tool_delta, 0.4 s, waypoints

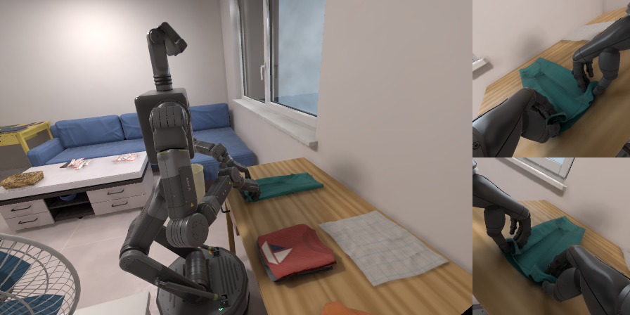R 17 583 891, -4 97 25, 88 -9 47, 13, tips 15 31 124, 21 56 126, 4 62 125, -12 63 121, -28 59 109. L -8 583 1003, 7 97 -24, -100 9 4, 14, tips 15 -33 125, 21 -60 125, 4 -62 125, -12 -63 121, -28 -60 109. Base. Camera 1362, -3 39 92, 100 7 0

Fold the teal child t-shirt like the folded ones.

R498503505501500501487t500508500i500490499m500494501r500495501l500493500 L498498505498500500486t500491500i500508500m500506501r500508500l500508500 B500500500
